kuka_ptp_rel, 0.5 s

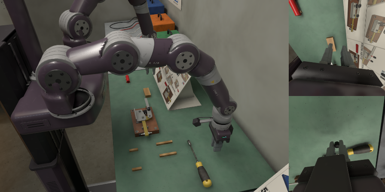R joints -2 80 6 62 0 30 8, 556 -175 68, 2 0 -100, -11 -99 0, 16. L joints 30 43 40 81 1 17 -141, 392 380 131, 0 0 -100, 94 -35 0, 28. Torso joints 930. Base. Camera 213 -694 758, 10 80 -59, 99 -16 -6

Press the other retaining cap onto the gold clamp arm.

R: PTP_REL {A1 -11.75, A2 -12.15, A3 8.13, A4 16.51, A5 -0.15, A6 -12.50, A7 11.87}
R: GRIP(0.0)
L: PTP_REL {A1 -0.07, A2 0.04, A3 -0.03, A4 -0.04, A5 -0.07, A6 0.04, A7 0.13}
